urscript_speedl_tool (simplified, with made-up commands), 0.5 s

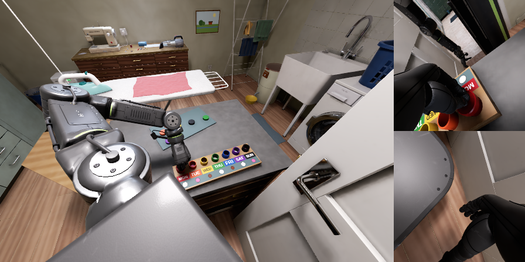R 168 1006 -281, -31 87 -39, 67 48 57, 81, tips 13 -10 103, 18 89 104, 3 90 105, -11 90 102, -24 88 86. L -73 515 278, -1 100 0, -40 0 92, 0, tips 13 -38 104, 20 -42 105, 4 -38 103, -8 -33 50, -18 -33 45. Base. Head 48 47. Camera 1362, 0 73 68, 100 0 0

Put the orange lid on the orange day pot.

right: speedl(in_tool([0.000, 0.000, 0.000, 0.00, 0.00, 0.00]), a=5)
right: rq_move(0)
right: set_thumb([0.000, 0.000, 0.000])
right: set_index([0.000, 0.000, 0.000])
right: set_middle([0.000, 0.000, 0.000])
right: set_ring([0.000, 0.000, 0.000])
right: set_little([0.000, 0.000, 0.000])
left: speedl(in_tool([0.000, 0.000, -0.048, 0.00, 0.00, 0.00]), a=5)
left: rq_move(255)
left: set_thumb([-0.004, 0.026, 0.010])
left: set_index([0.004, -0.012, 0.006])
left: set_middle([0.001, -0.011, 0.006])
left: set_ring([0.000, -0.004, -0.001])
left: set_little([-0.001, -0.002, 0.002])
set_base([0.000, 0.000, 0.000])
set_head([0.00, 0.00])
